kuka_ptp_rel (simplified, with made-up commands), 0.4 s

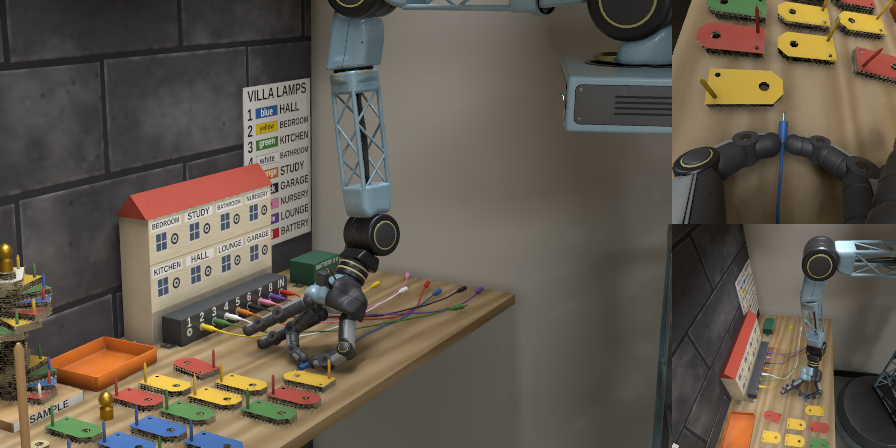R joints 21 83 2 105 -68 -42 67, 606 -3 9, 35 55 -76, 90 -42 11, 3, tips 0 -15 158, 30 127 155, 0 11 161, -30 125 156. Torso joints 826. Base. Camera 234 1792 709, 17 -96 -23, -98 -17 0

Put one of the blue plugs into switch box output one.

PTP_REL {A1 1.22, A2 -4.47, A3 1.13, A4 5.22, A5 9.55, A6 -0.65, A7 -1.18}
GRIP(0.3)
